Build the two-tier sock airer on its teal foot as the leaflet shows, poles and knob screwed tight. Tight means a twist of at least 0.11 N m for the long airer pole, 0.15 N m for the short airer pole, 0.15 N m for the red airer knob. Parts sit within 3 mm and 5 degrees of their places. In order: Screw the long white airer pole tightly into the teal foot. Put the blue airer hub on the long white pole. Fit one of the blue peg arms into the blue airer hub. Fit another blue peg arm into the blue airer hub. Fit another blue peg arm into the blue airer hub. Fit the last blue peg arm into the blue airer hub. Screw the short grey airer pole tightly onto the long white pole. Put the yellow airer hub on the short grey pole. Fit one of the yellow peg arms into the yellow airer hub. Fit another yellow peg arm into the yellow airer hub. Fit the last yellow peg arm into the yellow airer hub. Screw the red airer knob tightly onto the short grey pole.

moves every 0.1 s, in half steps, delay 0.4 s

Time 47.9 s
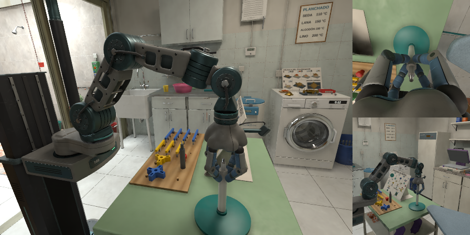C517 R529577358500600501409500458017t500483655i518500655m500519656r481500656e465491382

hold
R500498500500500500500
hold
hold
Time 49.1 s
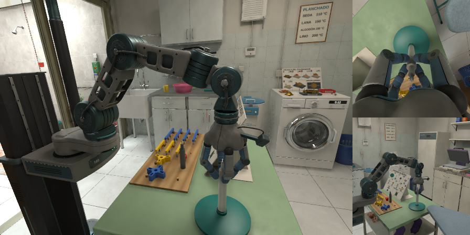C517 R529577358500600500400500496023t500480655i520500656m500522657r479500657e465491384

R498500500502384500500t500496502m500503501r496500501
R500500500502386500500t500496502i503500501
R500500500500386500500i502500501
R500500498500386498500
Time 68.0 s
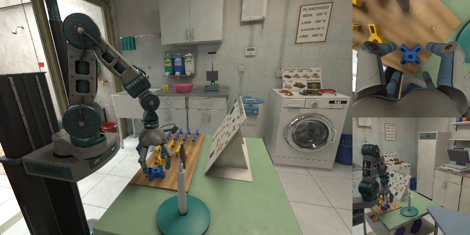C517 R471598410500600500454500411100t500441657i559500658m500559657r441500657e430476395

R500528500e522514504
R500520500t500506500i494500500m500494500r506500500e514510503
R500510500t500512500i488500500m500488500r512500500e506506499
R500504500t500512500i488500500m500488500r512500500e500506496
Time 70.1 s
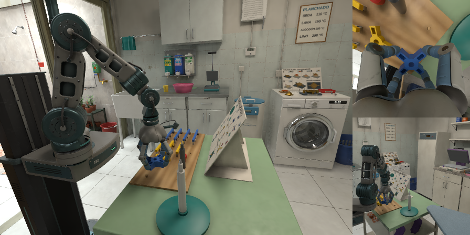C517 R473589406501600500451500413078t500452657i549500657m500549657r451500657e420476385

R548426409498506502500
R550434411498508500500
R546444415500508500500
R541454422500508500500
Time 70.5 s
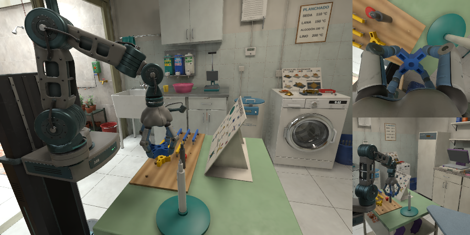C517 R482569390501600501447501416078t500452657i549500657m500549657r451500657e415475381

R538468430498506500500
R534482438498506500500
R526504453498508500500
R517520466
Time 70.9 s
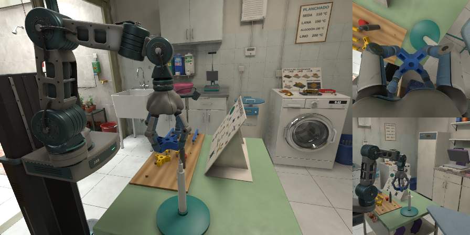C517 R491555372500600501442501419078t500452657i549500657m500549657r451500657e421477378

R510524483500504498500
R503520494500504498500
R500512498
R500506500
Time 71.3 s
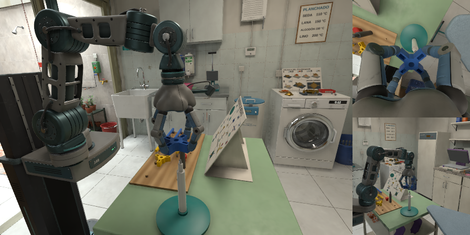C517 R497553360500600500438500422078t500452657i549500657m500549657r451500657e428479375

hold
hold
hold
R500508500
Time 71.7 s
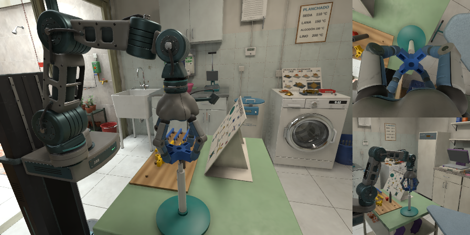C517 R498557359500600500437501423078t500452657i549500657m500549657r451500657e429479374

R502516500498500502500
R502520500
R502518502
R500516502
R500518500
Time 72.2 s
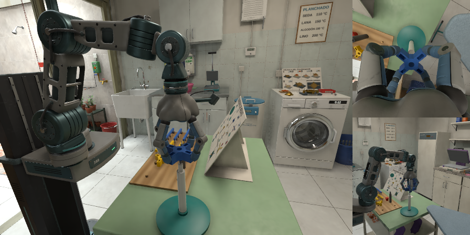C517 R499558359500600500437500423078t500452657i549500657m500549657r451500657e430479375

R500522500
R500524500
R498522500
R500518500
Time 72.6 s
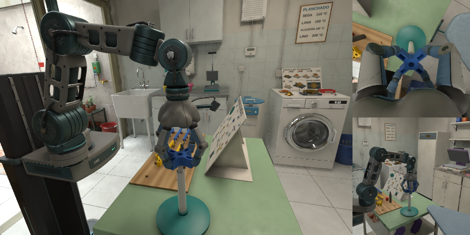C517 R499562359500600499437499423078t500452657i549500657m500549657r451500657e431480374

R500512500
R500508500
hold
hold
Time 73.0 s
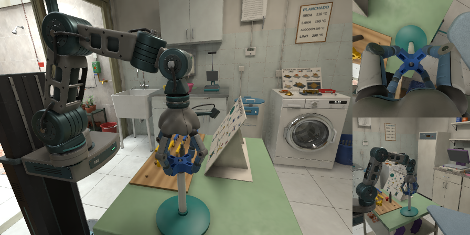C517 R499567359499600499437499423078t500452657i549500657m500549657r451500657e432480374

R500502500t500513498i479500495m500478495r521500495
Rt500504500i493500499m500493499r507500499
Rt500499500i501500500m500501500r499500500
R500498500t500497500i503500500m500503500r497500500
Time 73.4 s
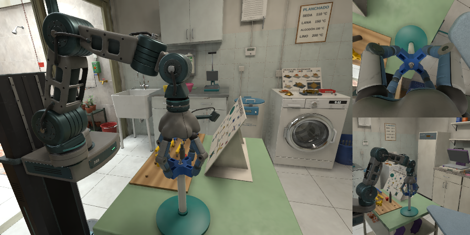C517 R499569359500600499437499423080t500451657i550500657m500550657r451500657e432480374

R500484500t500495500i505500500m500505500r495500500
R500468502t500498500i502500500m500502500r498500500
R499452512500498500500t500494500i506500500m500506500r494500500
R498446526500494500500t500497500i503500500m500503500r497500500
R495456557500488500500i502500500m500502500
R492474585500484500500t500501500i499500500m500499500r501500500
R488496610500480502500t500505500i493500500m500493500r507500500
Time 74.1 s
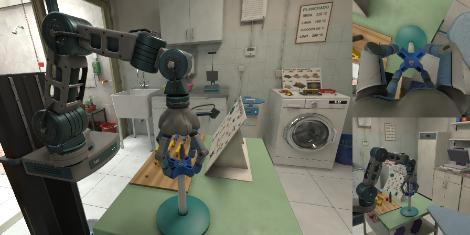C517 R499564359500600500437499423087t500447657i553500657m500553657r447500657e430479375

R488512624502476502500i496500500m500496500r504500500e491496527
R488524628502474502500t500506500i491500499m500491499r509500499e498498526
R488528626500474500500t500503500i497500500m500497500r502500500e505498530
R488530628500474500500t500504500i493500499m500493499r507500499
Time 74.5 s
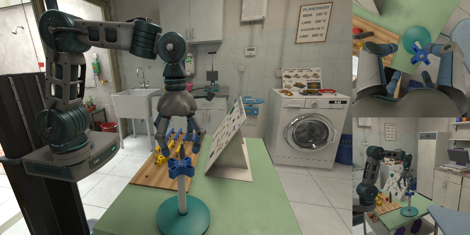C517 R498556373500600499444500417092t500444657i556500657m500556657r445500657e426477381

R488532628502474500500i498500500m500498500r501500500
R488532626502476500500t500504499i493500499m500494499r507500499
R488532626502476500500t500503501i498500501m500498501r502500501
R488532626502474500500t500504499i493500499m500493499r507500499
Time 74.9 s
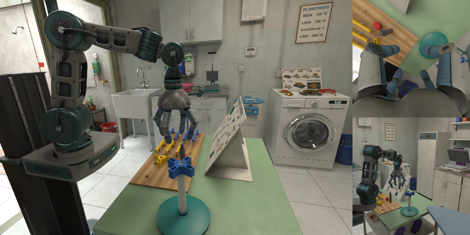C517 R495561400500600499461499408079t500450657i548500657m500549657r452500657e427477388

R486532626502474500500t500503501i499500501m500498501r501500501
R488532626502474500500t500505499i493500499m500493499r507500499
R488530626500474500500t500503501i499500501m500499501r501500501
R488530626500474500500t500503499i495500499m500495499r505500499
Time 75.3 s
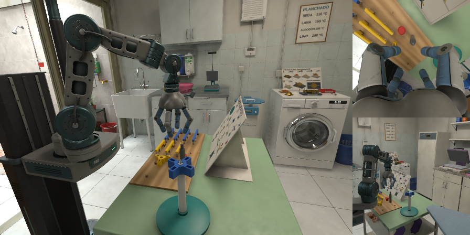C517 R492568427500600499478499402071t500454657i544500657m500544657r456500657e433477398

R488532626502474500500t500507498i489500497m500489497r511500497
R488532626502474500500t500502500i497500500m500498500r502500500
R488532626502474500500t500506499i492500498m500492498r508500498e530534586
R487532622502474500500t500498501i502500501m500502501r498500501
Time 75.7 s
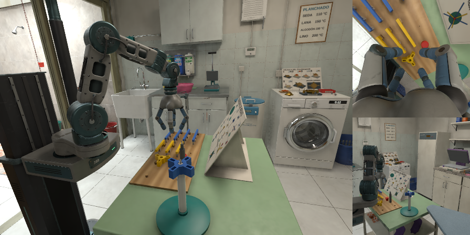C517 R489575454500600499497499400061t500459657i539500657m500539657r461500657e441480413

R489532616502474500500t500504500i493500499m500493499r507500499
R490532607502476498500t500501501i502500502m500502502r498500502
R491534597502474498500t500502500i498500500m500498500r502500500
R491532579502474500500t500508498i489500497m500490497r510500497
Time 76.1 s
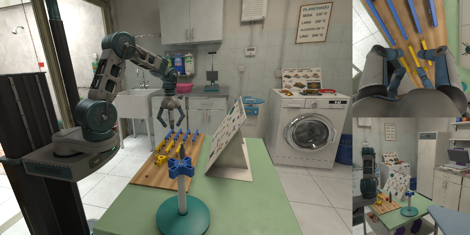C517 R487582481499600499517499401050t500464656i532500656m500533655r467500655e448487432

R494532565502476500500t500503501i498500501m500498501r502500501
R497532551502480498500t500502501
R496530539502482498500t500497501i504500502m500504502r496500502
R498526522502488500500t500504499i494500499m500495499r505500499
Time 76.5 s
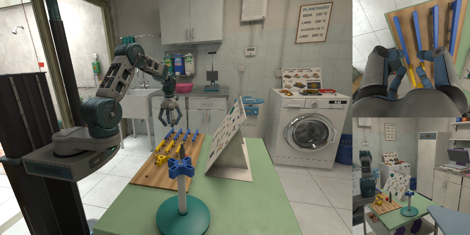C517 R484590505499600499537500407044t500467656i529500656m500530656r470500656e451494449

R499520512500494500500t500499500i501500500m500501500r499500500
R500512504500498500500t500504500i495500499m500495499r504500499
Rt500498501i503500501m500503501r497500501
Rt500503499i497500499m500497499r503500499
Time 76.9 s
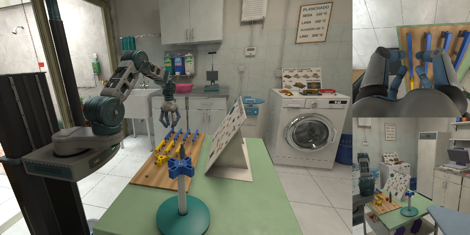C517 R483596513500600500549500413042t500468657i528500657m500529657r471500657e452499457

R500500498t500500501i504500501m500503501r497500501
Rr498500501
Rt500499501
R500502500m500502501
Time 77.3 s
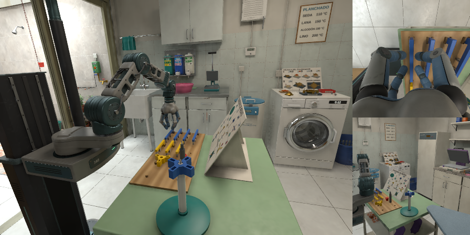C517 R483598514500600500550500413037t500470657i526500657m500527656r473500656e453500458

R500518500
R500534502502500500500
R500536502
R500528500t500507500i495500500m500494500r505500500
R500516500t500513500i489500500m500488500r511500500
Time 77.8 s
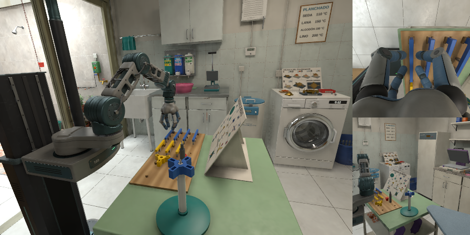C517 R483598514500600500550500413039t500470658i529500657m500529657r471500657e453500458

R500506500t500513500i489500500m500488500r511500500
Rt500506500i489500500m500489500r511500500
Rt500501499i501500500m500499500r505500500
Rt500507496i493500496m500492495r506500496
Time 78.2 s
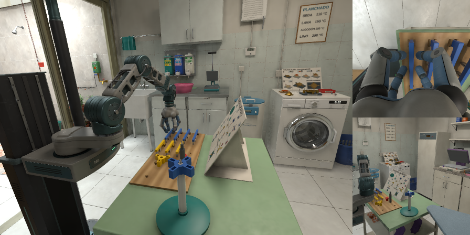C517 R483605514500600500550500413034t500474658i527500657m500527658r473500657e454503460

Rt500512494i485500492m500485491r514500492
Rt500516492i478500488m500478487r520500488
Rt500514493
hold
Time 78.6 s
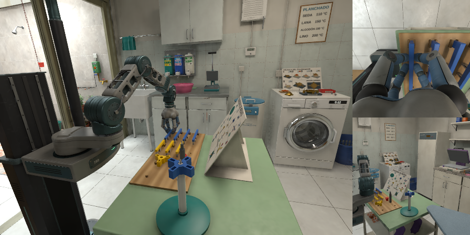C517 R483605514500600501550501413020t500481658i521500658m500520659r481500659e454503460

Rm500480489r518500490
hold
hold
R500480500
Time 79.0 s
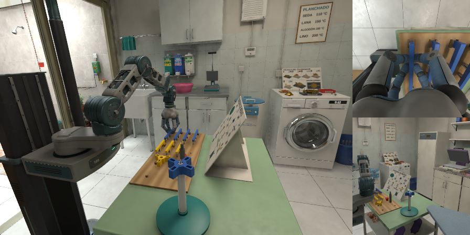C517 R483606514500600501550501413016t500483657i519500657m500518657r482500657e454503460

R500458498498500498500
R499434486
R499420470500502500500
R500412440500506500500e481456427
R502416411500506500500e477452408
R502430389500508500500
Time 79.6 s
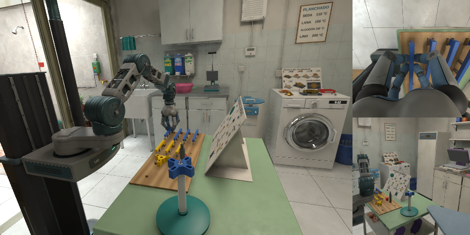C517 R483598513501600500550499413016t500483657i519500657m500518657r482500657e452499457

R500444377498508502500
R500458369498508502500
R499466365498508502500
R499472363498510502500
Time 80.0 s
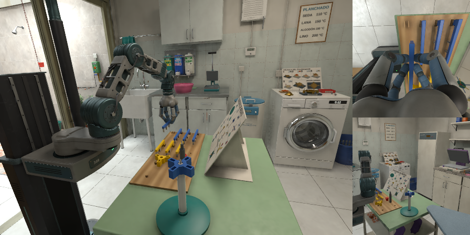C517 R484581496501600501546500411016t500483657i519500657m500518657r482500657e447488439

R501472363498510500500
R501472363498508500500
R501472365498508502500
R501474365498508502500
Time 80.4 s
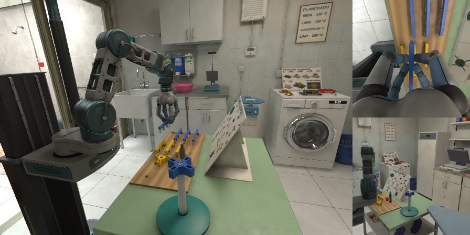C517 R484573468501600501540500408016t500483657i519500657m500518657r482500657e440480417

R501474365498508500500
R499472365498510500500
R499472363498510502500
R501474365498508502500
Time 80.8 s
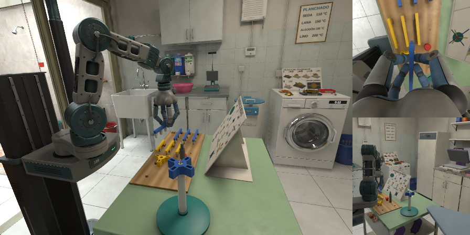C517 R484567440501600500535500406016t500483657i519500657m500518657r482500657e430476398

R501474365498508500500
R501472367500510500500
R501472367500510500500
R501474367498508500500e485502469
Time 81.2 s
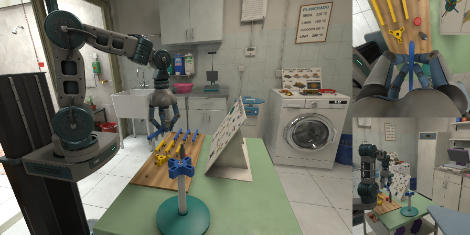C517 R484561411500600500529500404016t500483657i519500657m500518657r482500657e419475386

R502476371498508500500m501480490
R501478379498508500500m501480490
R502484391498510500500m501480490
R501492407498510500500m501480489
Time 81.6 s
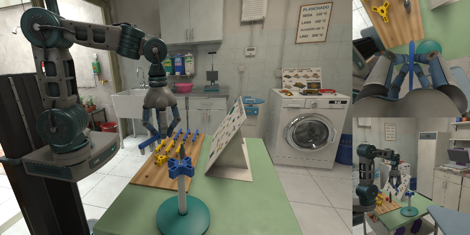C517 R484555383501600501522500403016t500483657i519500657m500518657r482500656e413475380

R500498420498508500500t500513494m501480489
R502506436498506500500m501480489
R501514450498506500500m502480489
R501520470m502480489
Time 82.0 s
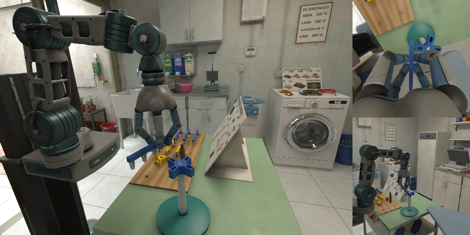C517 R484552359500600501516501401016t500483657i519500657m500518657r482500656e414476375

R501520486m502480489
R500514498m502480489
Rm502480489
R500500500m502480489
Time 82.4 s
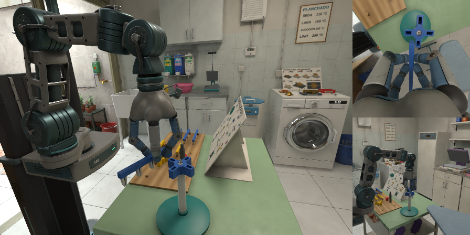C517 R484554348500600500512500401016t500483657i519500657m500518657r482500656e417477371

Rm502480489
R500500500m502480489
Rm502480489
R500500500m502480489
R507502493m502480489
